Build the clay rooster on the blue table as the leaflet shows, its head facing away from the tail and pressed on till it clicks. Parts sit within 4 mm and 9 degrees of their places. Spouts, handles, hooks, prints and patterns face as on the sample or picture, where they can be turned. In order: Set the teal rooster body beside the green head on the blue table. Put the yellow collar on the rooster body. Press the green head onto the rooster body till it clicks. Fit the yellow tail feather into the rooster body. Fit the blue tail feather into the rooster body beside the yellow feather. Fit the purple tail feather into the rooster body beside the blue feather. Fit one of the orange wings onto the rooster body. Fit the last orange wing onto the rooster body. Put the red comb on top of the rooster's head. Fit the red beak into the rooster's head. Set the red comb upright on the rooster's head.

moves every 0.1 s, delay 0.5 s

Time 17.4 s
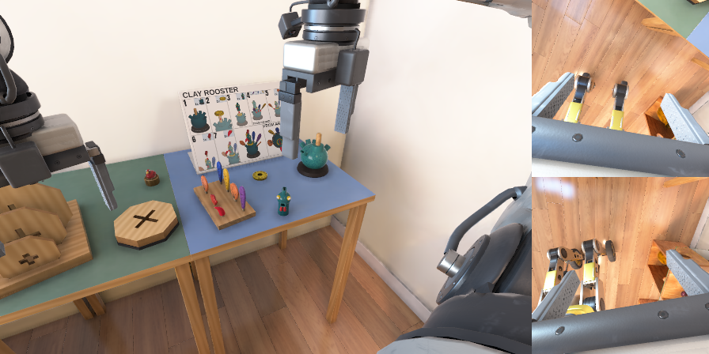C532 R520542335500600500573500569110e587502312 L436560311500600500572500569110e412514243 E456533

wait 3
R501501501499501501500
R503502501499502502500
R504502501498503503500e507507498
R503502501498504504500e507507497
R503503502497504505500
R503505502497504505500e509513499
R503506502496505506500e509513498
R502506501495505506500e509515499
R501507501495504507500e508519501
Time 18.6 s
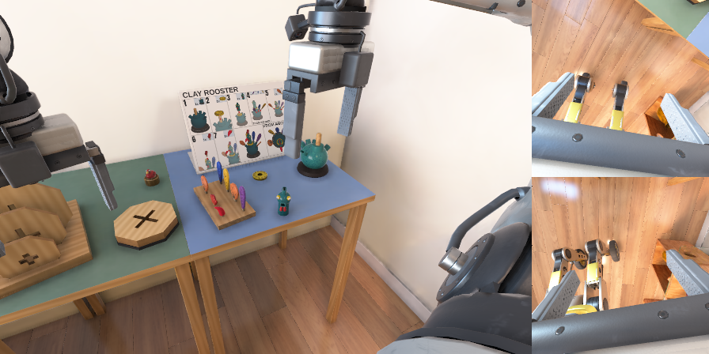C532 R521543335497600498575504566110e588504312 L436560311500600500573500569110e411514243 E456533

R499508500494504508500e507521502
R496508499494504508500e505522504
R493509499493503508500e503524506
R490509498493502508500e501525507
R487509497493501508500e498523508
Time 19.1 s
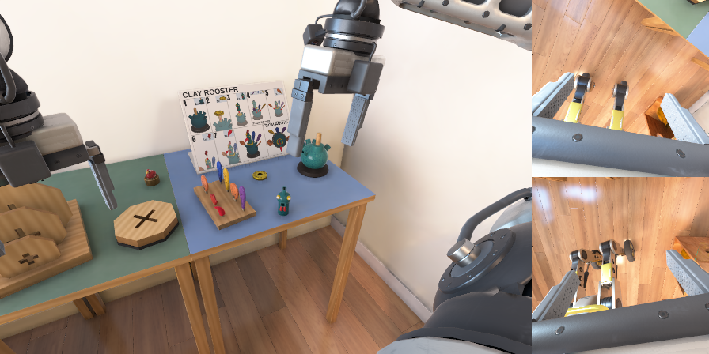C532 R522546336484598491579519558110e593514312 L436560311500600500573500569110e412514243 E456533

R484508495493499507500e495523511
R481507494493498507500e491522514
R478506493493497506500
R476504491493496505500
R474502489494495505500e482514516 Le500501500
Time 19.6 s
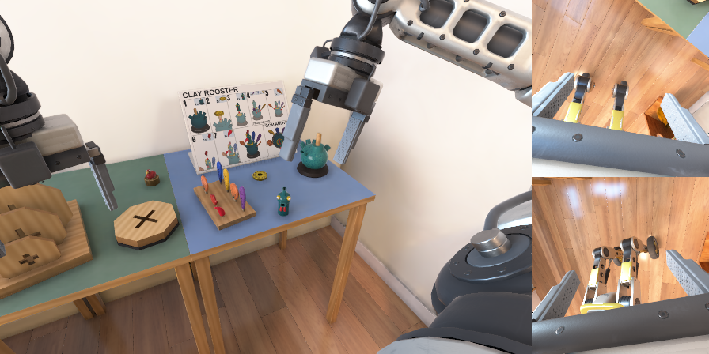C532 R519550335470593481578536551110e595524314 L436560311500600500572500569110e411514243 E456533

R472500488495494504500e481507516 Le500501501
R471498486496493503500e477504518
R471498485497493501500e475501518 Le500500500
R472497485499493499500e474496516 Le500500500
R474495484501493498500e473491515 Le500500500
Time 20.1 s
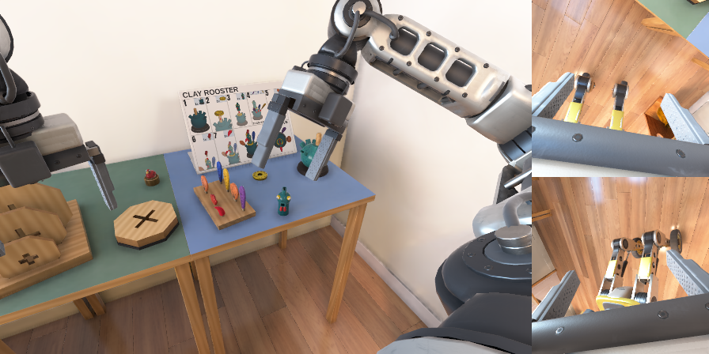C532 R506553331461585466570552550110e588537323 L436560311500600500573500569110e412514243 E456533

R476495484502493497500e474487513 Le500500500
R478495485503493496500e475483511
R481495486504494495500e475480509
R483495487506495495500e477476506
R486496489507496494500e480473503
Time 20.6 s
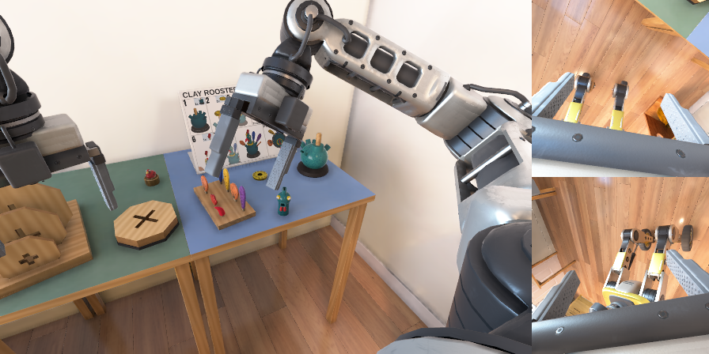C532 R492552324464584458563555555110e577537331 L436560311500600500573500569110e411515243 E456533

R488496491508498494500e481473501
R491496493508499494500e483474499
R493496495509499493500e485470496
R495496498509500493500e487470494
R496496500509502494500e490472492
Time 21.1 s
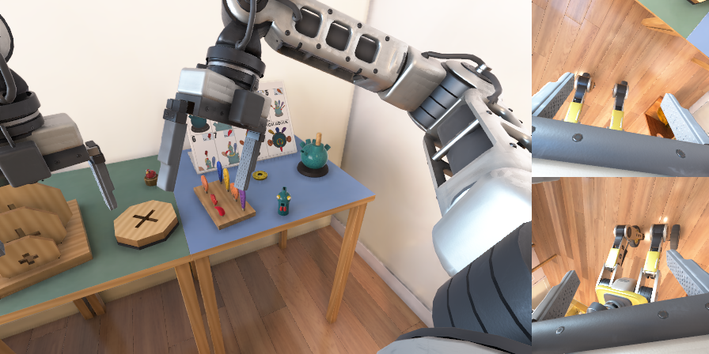C532 R481549316478590463561542567110e561524337 L436560311500600500573500569110e412514243 E456533

R498496502509502495500e492474491
R499496503509502495500e493476490
R500495504508503495500e495478490
R501495505507504496500e497480490
R502495505507503497500e498482490
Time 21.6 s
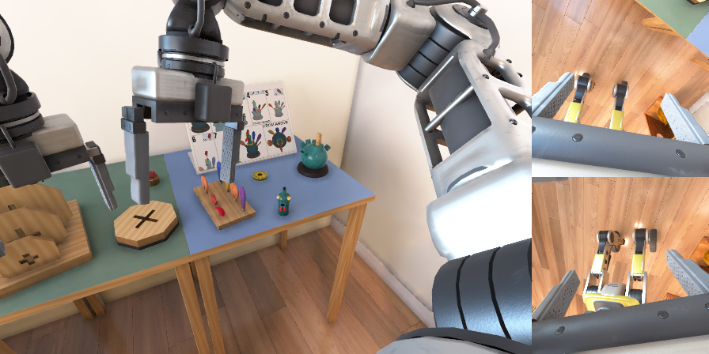C532 R478548314489597476564525573110e554512335 L436560311500600500573500569110e412515243 E456533

R502496504506503497500e498485491
R502497504505503498500e499487492
R502497504504502498500e499490493
R502498503503501499500e499493495
R500498502502501499500
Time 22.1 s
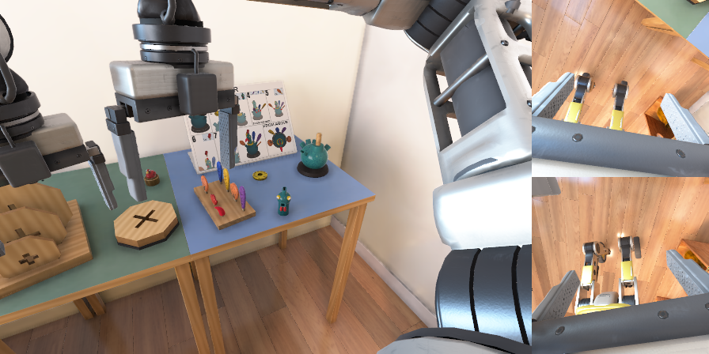C532 R478545316497600493570507571110e551498329 L436560311500600500573500569110e412514243 E456533

R500499501
R500500500
hold
hold
L497499495500498500500
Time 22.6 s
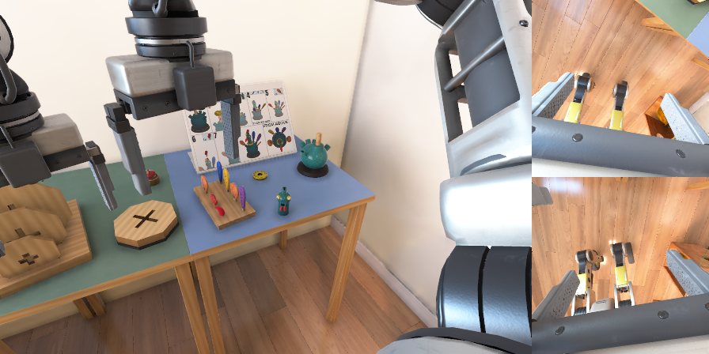C532 R478543318500600500573500569110e550493326 L436560311500600500573500569110e411514243 E456533

L494497488500496500500
L489493476500492500500
R499500499 L485491467500489500500
R495500497 L481490460500487500500
R488500495 L480489457500485500500
R477500490 L479488456499485500500e479491458
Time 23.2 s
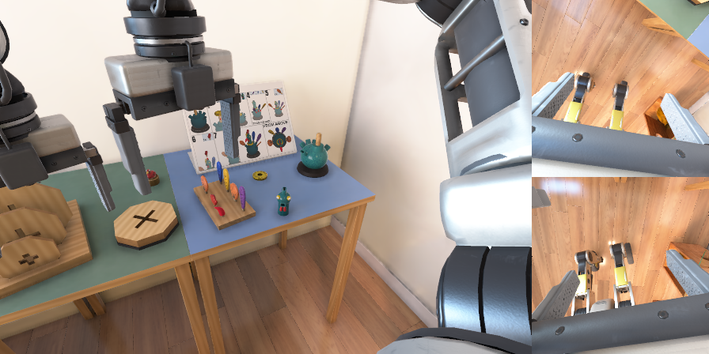C532 R478543318500600500573500569110e550493326 L435560309500600500571500570110e411514243 E456533

R466500486 L479489456499485500500
R459500483e459489491 L479489456499485499500
R456500482e456490488 L479489456500485499500
R455500481e455493487 L479488456500485500500
R455500481e455497486 L479488457499485500500
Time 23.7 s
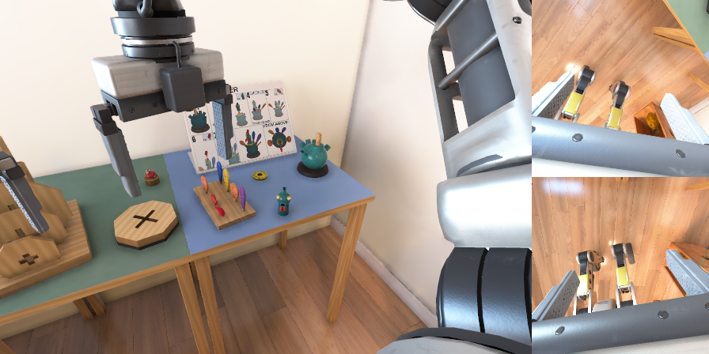C532 R473543315500600500573500569110e544491325 L425554288500600500551500586110e397510222 E456533

R458500482e459500485 L481489460499486500500
R463500484e464502485 L483491463499488500500
R473500488 L488493473500491500500
R483500493 L492495484500494500500
R492501498 L496498493
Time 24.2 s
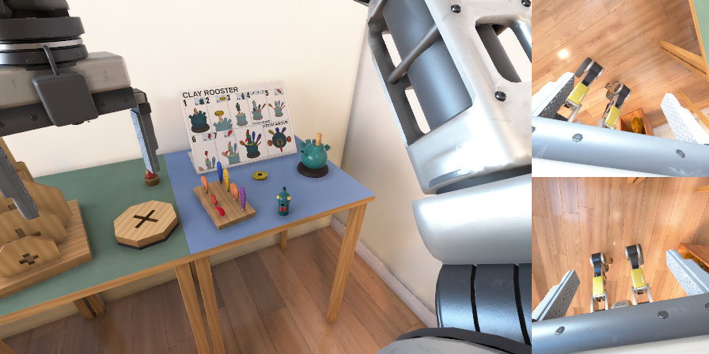C532 R453544307501600500573500569110e526488321 L415549267500600501528499596110e390510203 E456533

hold
R500500500 L500500500
hold
B500500499
B496500491
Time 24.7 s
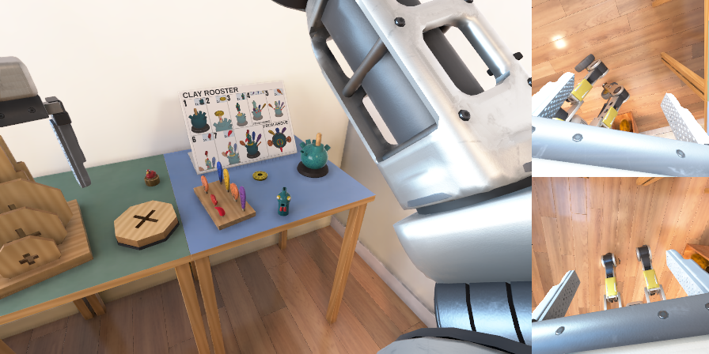C532 R437544300500600500573500569110e508489314 L408545252500600500511500599110e389511185 E456533

B490500477
B482501460
R502499500 B476501446
L501500501 B472501437
B469502432
R501500501 B469502431
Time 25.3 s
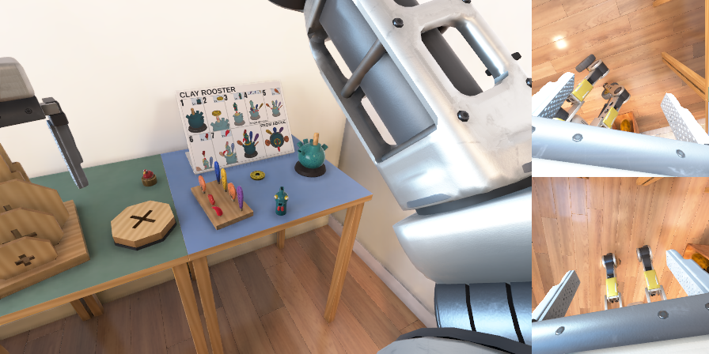C532 R437544300500600500573500569110e507488314 L408545252500600500511500599110e389511185 E456533

B471502434
B475502442
B480501455
R499500499 L499500499 B487500470
B495500486
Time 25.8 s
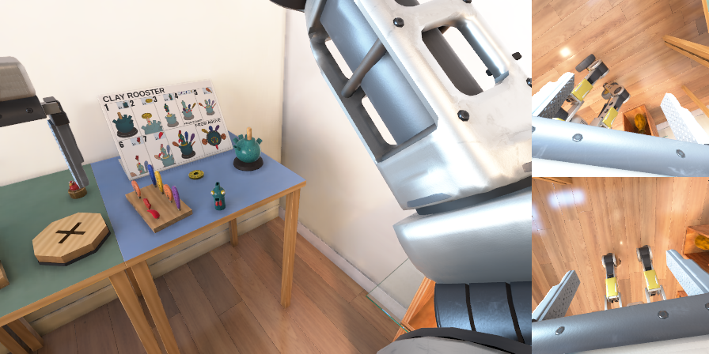C532 R438543301500600500573500569110e508488314 L408545252500600500511500599110e389511186 E456533

R498501499 L499500499 B505500491
B517500484
R499501502 L499501501 B529499469
B540498454
L500501503 B549498443
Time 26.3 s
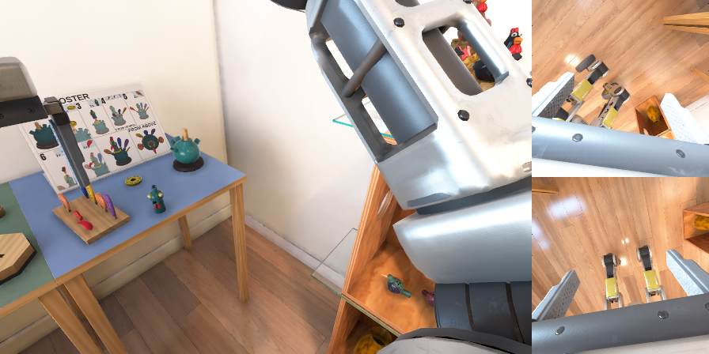C532 R438543301500600500573500569110e507489314 L408545252500600500511500599110e388511185 E456533

B556497434
B562496428
B565495425
R501500501 B565495425
B562496428
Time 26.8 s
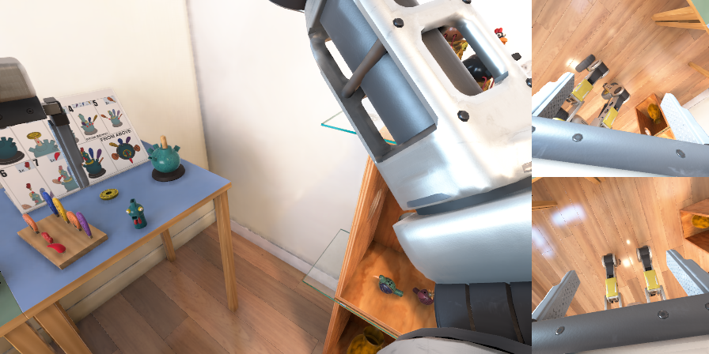C532 R437543301500600500573500569110e508489314 L408545252500600500511500599110e389511186 E456533

L501499500 B557496433
B550497441
B541498452
B530499464
R500499498 B519499478
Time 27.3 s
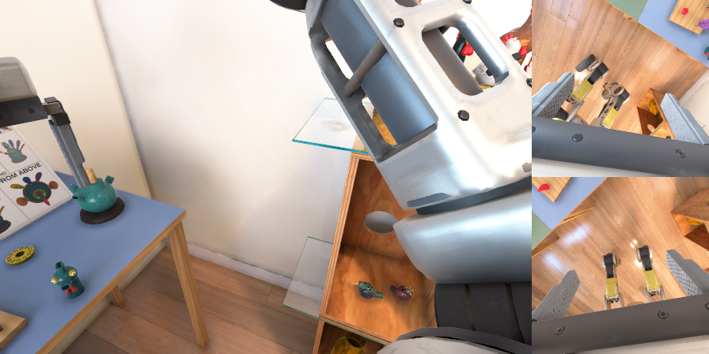C532 R438544301500600500573500569110e508489312 L408545252500600500511500599110e392511180 E456533

L501499498 B509500492
R500500498 L500500497 B509500502
B520501509
B536501514
R497502503500500500500 B550501518
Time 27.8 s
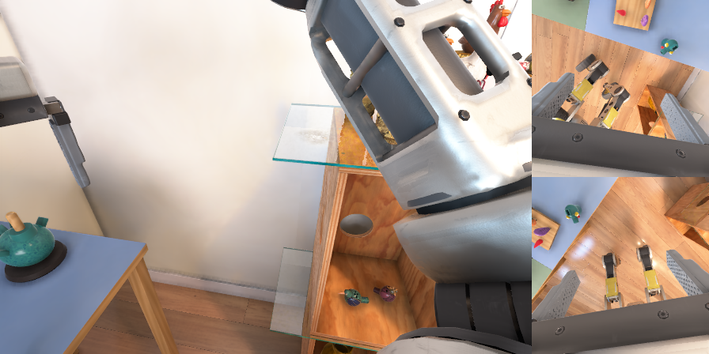C532 R438544301500600500573500569110e509488313 L408545252500600500511500599110e390511184 E456533

B558501520
L500500501 B561501521
L500500500 B559501521
B553501519
B544501516
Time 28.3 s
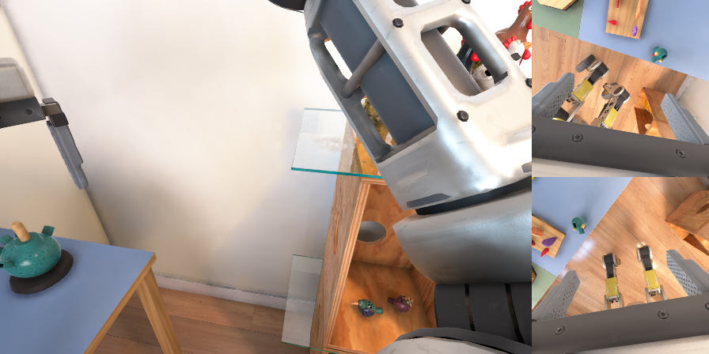C532 R437544300500600500573500569110e508489314 L408545252500600500511500599110e389511185 E456533

R501499499 B532500512
B517500507
hold
hold
hold
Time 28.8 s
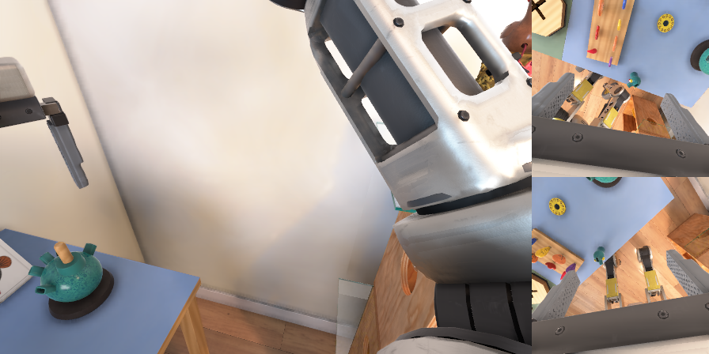C532 R437544300500600500573500569110e509488314 L408545252500600500511500599110e389511185 E456533

hold
hold
hold
E502501
E517505
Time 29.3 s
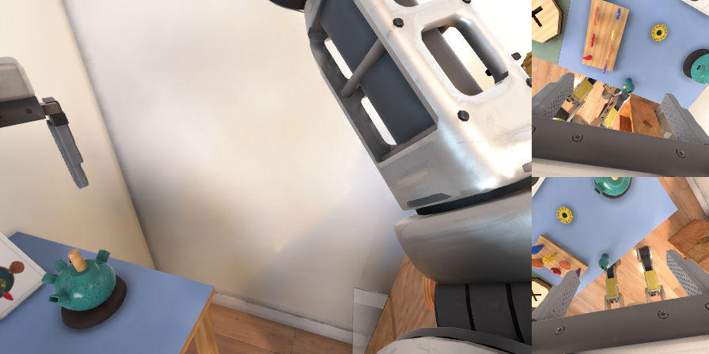C532 R437543300500600500573500569110e508489314 L408545252500600500511500599110e389511185 E456533

E545514
E579524
E610534
E632541
E640543
E633541
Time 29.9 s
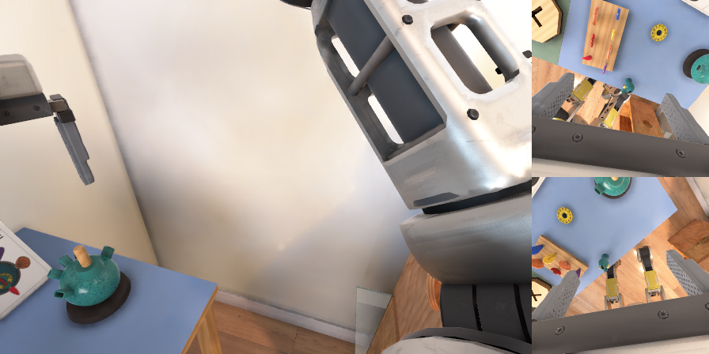C533 R442543304500600500577500564110e514488313 L409544258500600500517500598110e386511192 E460534

E612534
E579524
hold
hold
hold
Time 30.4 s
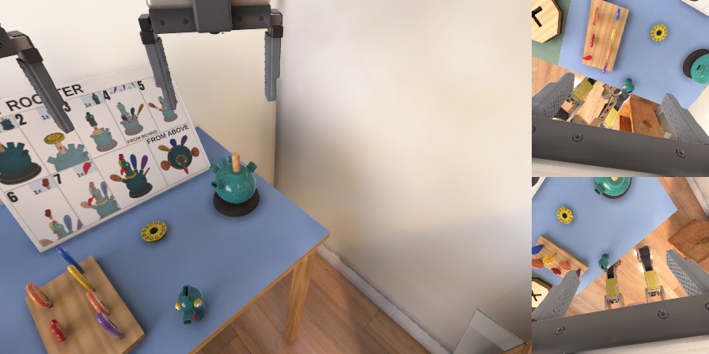C543 R495539325500600500599500511110e560484293 L442540304500600500569500572110e387507263 E493544

hold
hold
hold
hold
R501504504500501500500 L497498503500501500500
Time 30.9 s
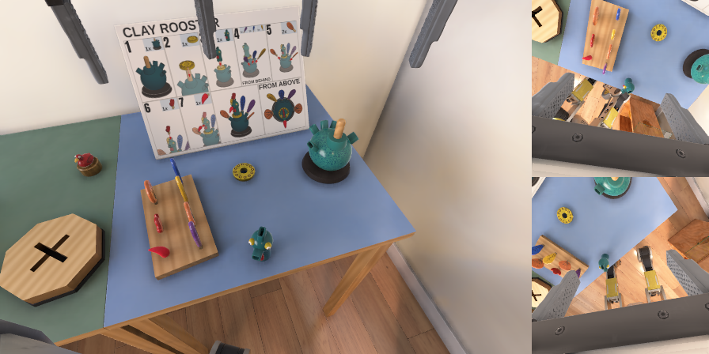C549 R528537323500600500597500477110e578482271 L471538321500600500589500545110e405504300 E513550

R503510509500502500500 L493495507500504500500
R507519517500506500500 L489491512500508500500e497497496
R509526524500511500500 L486489515500512500500e497493494
R510531529500515500500 L484487518500515500500e497492494
R511534531500517500460 L483486519500517500500e497491493
R512536531500518500460 L482486519500517500500e499488492
R512536530500518500460 L483486518500516501500e500487492
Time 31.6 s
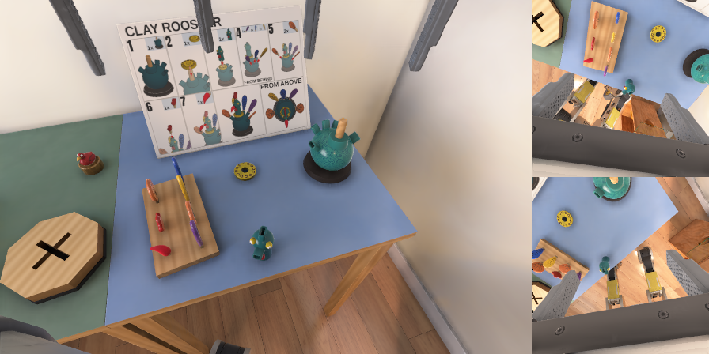C549 R530541326500600500596500472110e578484273 L469536324500600500592500539110e404504300 E513550

R510536528501517500500 L485488516500513501500e501488494
R509536526501516500500 L489490513500510500500e501490495
R507532520501511500500 L493494508e501492496
R505525513500507500460 L496497505501502500500e501494496
R503516506500503500471
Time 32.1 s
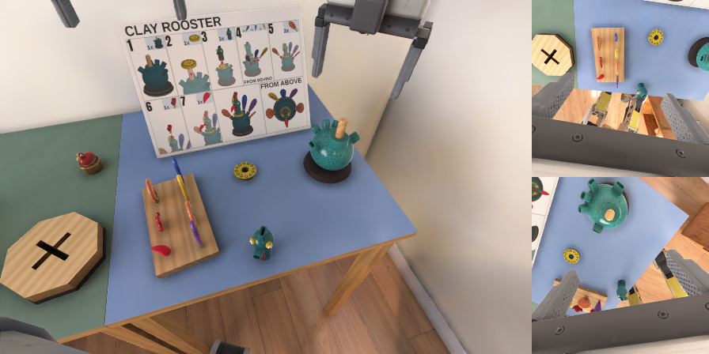C549 R536559342500600499583500444110e574495282 L460528333500600500599500511110e403498296 E513550

R501508502
L500499500
R500501500
hold
R500500500
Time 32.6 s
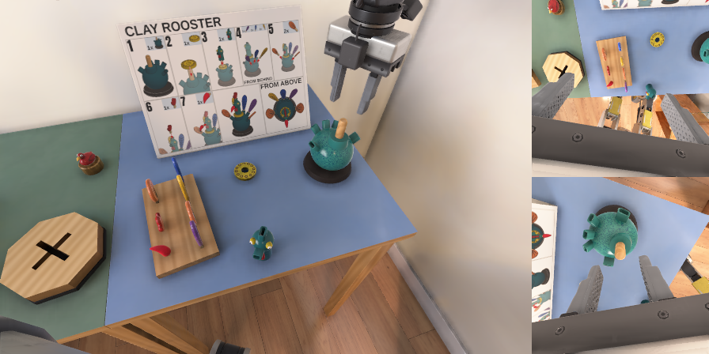C549 R539574351500600499572500430041e570506287 L456526338500600500600500501110e404495294 E513550

hold
hold
hold
R499499499
hold
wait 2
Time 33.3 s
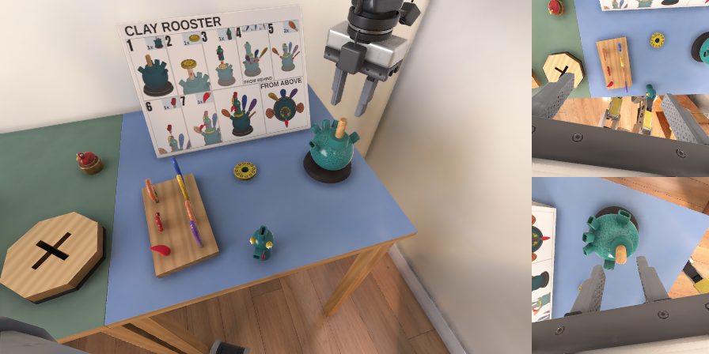C549 R539574351500600500572500430041e570506288 L456525338500600500600500501110e404495294 E513550

R501506500
R500512499
R500519499
R500523500
R500524500
R500521500
R500514500
